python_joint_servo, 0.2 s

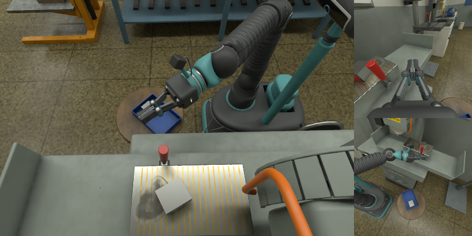R joints -52 2 81 132 -24 52, 520 465 1062, 82 54 -16, 54 -84 -6, 0. Torso joints 142. Camera 440 701 1485, 1 -48 -88, -100 1 -2
arm.servo_j([-0.899, 0.037, 1.418, 2.298, -0.421, 0.910])
arm.gripper.move(0.000)
torso.move(0.142)

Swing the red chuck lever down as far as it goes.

arm.servo_j([-0.946, 0.143, 1.199, 2.485, -0.687, 0.711])
